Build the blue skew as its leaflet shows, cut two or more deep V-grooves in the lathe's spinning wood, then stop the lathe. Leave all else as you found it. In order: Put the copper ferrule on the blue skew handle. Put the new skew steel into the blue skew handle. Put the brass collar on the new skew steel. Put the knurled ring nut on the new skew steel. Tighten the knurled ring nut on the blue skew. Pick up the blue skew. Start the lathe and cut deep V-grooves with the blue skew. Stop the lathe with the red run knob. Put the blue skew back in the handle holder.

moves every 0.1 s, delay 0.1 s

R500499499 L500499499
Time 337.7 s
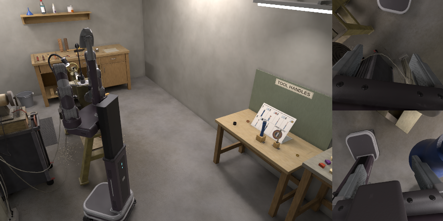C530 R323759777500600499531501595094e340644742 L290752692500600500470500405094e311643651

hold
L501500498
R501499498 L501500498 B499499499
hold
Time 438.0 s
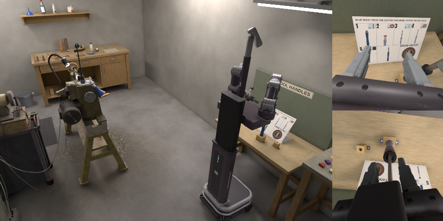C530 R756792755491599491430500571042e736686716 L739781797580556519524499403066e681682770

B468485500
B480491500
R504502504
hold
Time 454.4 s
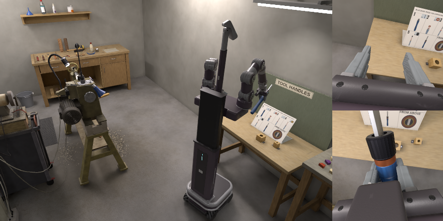C530 R731754757528591530573500431035e684649706 L655772831571556543552500414066e608674788

B482549546
B486540537
B490530529
B493520519
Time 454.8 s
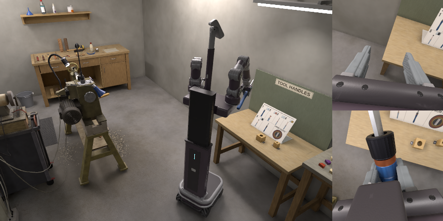C530 R701754780524591533582499442035e662649724 L616773843565556552563499422066e576674794

B497509509
B503505507
B510509515
B516517528
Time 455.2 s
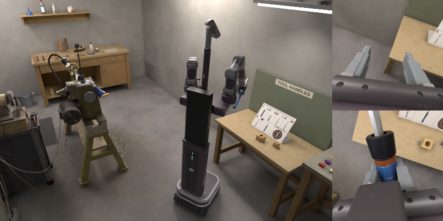C530 R694754786522591534584500445035e657649728 L606772845562556555566500425066e568674795

B522525540
B528533551
B533539560
B537544568
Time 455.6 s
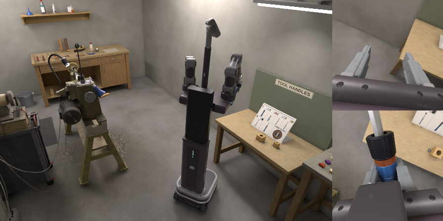C530 R683754809518591537589500455035e651649748 L589772858556556562574500433066e555674805

B540547573
B541549578
L499499498 B542551580
B541550578
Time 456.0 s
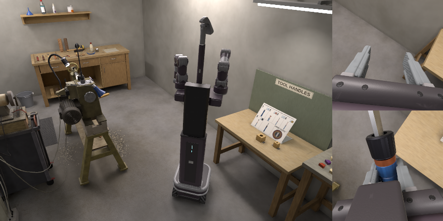C530 R653755851510591539597500475035e635649784 L551772879541556572587500450066e530674819

B540549575
B537545570
B534540564
B530534555
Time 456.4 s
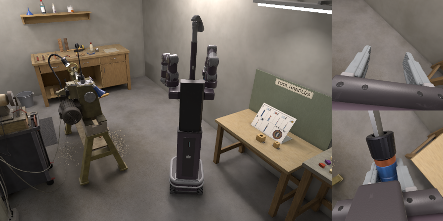C530 R612754887501591541600500497035e611649817 L506773891525556579596500471066e500674827

B525528545
B518521533
B512513521
B506505509
